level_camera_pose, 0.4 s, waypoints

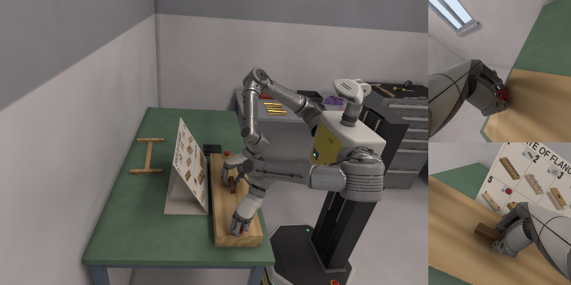R 136 784 972, 0 99 -14, -100 -1 -5, 16, tips 16 33 134, 25 65 135, 7 66 135, -10 66 130. L 150 781 699, 1 100 0, 57 0 82, 24, tips 15 -29 134, 26 -69 135, 7 -69 136, -11 -46 61. Base. Camera 866, 4 51 86, 100 -7 0
R534696493500599486400499495016t500500500i500500500m500500500r500500500 L538695425501600500557500582024t500500500i500500500m500500500r500500500 B500500500

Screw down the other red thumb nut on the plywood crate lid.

R534697493501599486400500495001t494535485i497479491m499489496r499495498 L538696425501600500599499514010t501487496i500505499m500507498
